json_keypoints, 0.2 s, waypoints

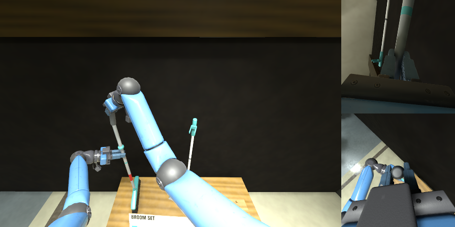R 638 279 881, 42 60 -68, 82 -58 0, 25. L 647 293 560, 38 -88 -30, 92 40 0, 17. Base. Head 0 34. Camera 119 1 1221, 82 0 -57, 0 -100 0
{"right": {"points": [587.4, 207.2, 962.6, 619.0, 292.1, 880.7, 656.1, 265.9, 880.5]}, "left": {"points": [601.9, 398.1, 595.8, 664.1, 300.4, 559.5, 629.7, 285.6, 559.6]}, "base": [0.0, 0.0, 0.000], "head": [0.002, 0.601]}

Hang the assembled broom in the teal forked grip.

{"right": {"points": [592.9, 214.6, 968.3, 632.1, 288.4, 881.7, 648.5, 276.9, 881.6]}, "left": {"points": [601.7, 397.3, 596.5, 656.0, 296.3, 559.7, 637.2, 288.3, 559.7]}, "base": [0.0, -0.1, 0.000], "head": [0.005, 0.602]}
